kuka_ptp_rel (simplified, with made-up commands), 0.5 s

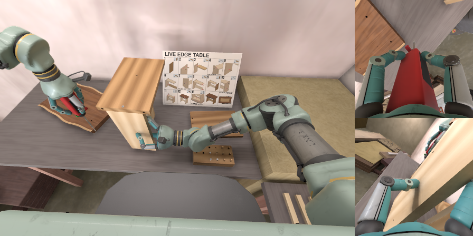R joints 72 15 -124 100 69 41 59, 379 179 1039, 2 100 3, 99 -2 10, 88, tips 0 4 131, 69 36 138, -67 31 146. L joints 116 65 -122 104 -110 95 -114, 455 406 1100, 0 0 -100, -50 -86 0, 39, tips 0 25 145, 22 -15 146, -28 -12 146. Torso joints 498. Base. Head 2 53. Camera 103 7 1525, 60 2 -80, 4 -100 0

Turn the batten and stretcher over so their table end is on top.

R: PTP_REL {A1 -2.53, A2 -0.41, A3 0.28, A4 -2.11, A5 -0.95, A6 1.48, A7 -0.14}
R: GRIP(94.2)
L: PTP_REL {A1 -0.04, A2 -0.01, A3 0.00, A4 -0.10, A5 0.03, A6 -0.03, A7 -0.07}
L: GRIP(24.5)
